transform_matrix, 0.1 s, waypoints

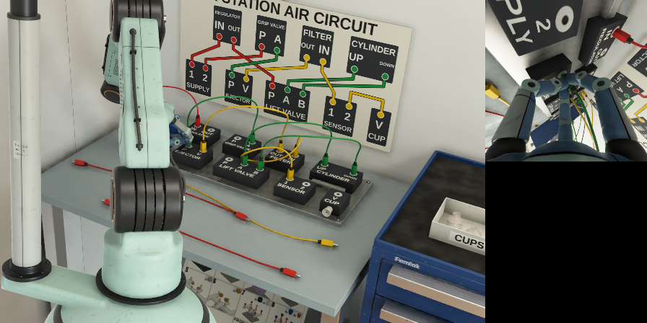R 545 150 65, 47 -51 -72, 51 -51 69, 1, tips 0 -4 140, 11 3 144, -11 2 144. Base. Camera -994 -445 934, 84 24 -49, 30 -95 6
matrix: 0.720 0.512 0.468 0.545 0.693 -0.511 -0.508 0.150 -0.020 0.690 -0.723 0.065; gripper: 0.001; thumb: 0.000 -0.004 0.140; index: 0.011 0.003 0.144; middle: -0.011 0.002 0.144
base: 0.000 0.000 0.000

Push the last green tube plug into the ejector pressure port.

matrix: 0.719 0.516 0.465 0.545 0.694 -0.512 -0.506 0.150 -0.023 0.687 -0.727 0.055; gripper: 0.011; thumb: 0.000 0.006 0.134; index: -0.015 -0.008 0.124; middle: 0.015 -0.008 0.125
